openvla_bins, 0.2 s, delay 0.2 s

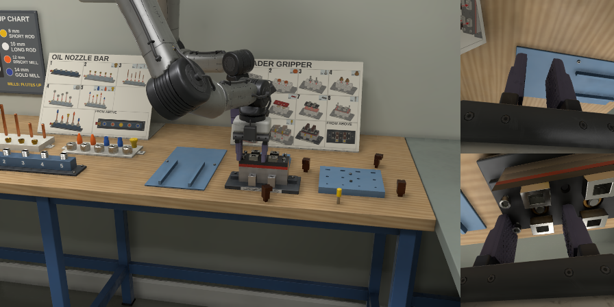R 58 5 1350, 0 94 35, 98 7 -18, 56. L 25 -108 1546, 0 93 35, -19 35 -92, 26. Base. Camera 573, 0 -93 -36

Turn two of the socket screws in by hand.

131 122 143 128 128 128 146 128 128 128 128 128 128 70 128 128 128
